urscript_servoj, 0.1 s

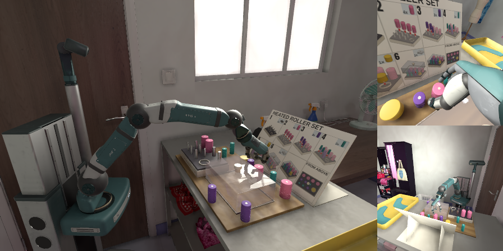R joints -8 32 68 44 47, 743 129 112, 7 46 -89, 86 -48 -18, 32, tips 15 14 124, 15 79 125, 6 43 74. Torso joints 411. Base. Camera 501 -704 550, -6 95 -32, 100 5 -2
servoj([-0.1358, 0.5651, 1.1955, 0.7648, 0.8271])
rq_move(170)
set_thumb([0.015, 0.014, 0.124])
set_index([0.015, 0.079, 0.125])
set_middle([0.006, 0.043, 0.074])
set_torso([0.411])
set_base([0.000, 0.000, 0.0000])

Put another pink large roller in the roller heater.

servoj([-0.1160, 0.6039, 1.1583, 0.7648, 0.8060])
